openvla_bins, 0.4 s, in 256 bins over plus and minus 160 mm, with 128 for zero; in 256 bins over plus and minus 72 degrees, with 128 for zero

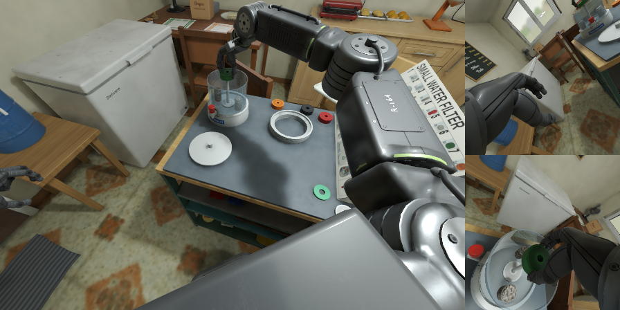R -19 -305 635, 0 59 81, -67 -60 44, 47, tips 13 7 104, 21 66 105, 6 66 105, -9 36 47, -18 35 43. L -474 82 403, 1 31 95, -4 95 -31, 40, tips 13 -13 104, 20 -66 105, 5 -65 105, -8 -34 56, -18 -32 50. Base. Head -22 54. Camera 533, 0 -59 -81

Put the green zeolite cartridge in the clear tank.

128 138 142 128 128 128 101 128 128 128 128 128 128 128 128 128 128 128 128 128 128 128 128 128 128 128 128 128 126 128 128 128 128 128 128 128 128 128 128 128 128 128 128 128 128 128 128 128 128
